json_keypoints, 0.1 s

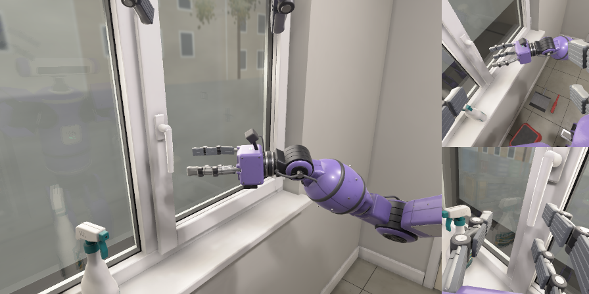R 635 -19 1280, 78 63 -5, 63 -78 -2, 63. L 366 173 1583, 48 -68 -55, -80 -60 5, 128. Camera 127 396 1527, 68 -67 -29, -71 -71 -2
{"right": {"points": [541.6, -94.4, 1286.6, 608.8, 13.3, 1281.5, 661.0, -51.5, 1279.5]}, "left": {"points": [307.4, 254.9, 1648.9, 306.6, 128.4, 1586.6, 424.5, 217.6, 1579.8]}}

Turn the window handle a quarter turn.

{"right": {"points": [543.5, -103.4, 1271.2, 618.9, -1.3, 1276.7, 665.9, -70.0, 1276.2]}, "left": {"points": [307.3, 255.0, 1648.9, 306.6, 128.6, 1586.6, 424.5, 217.8, 1579.9]}}
